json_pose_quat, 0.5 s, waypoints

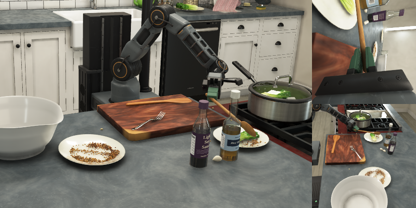R 575 122 1034, 70 -62 -36, 25 -26 93, 11. Camera 2032 -1020 1638, -81 49 -33, 50 86 5
{"arm": {"position": [0.575, 0.122, 1.034], "rotation": [0.514, 0.756, 0.327, 0.239], "gripper": 0.011}}

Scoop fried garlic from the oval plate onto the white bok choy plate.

{"arm": {"position": [0.523, 0.010, 1.057], "rotation": [0.525, 0.754, 0.317, 0.234], "gripper": 0.000}}
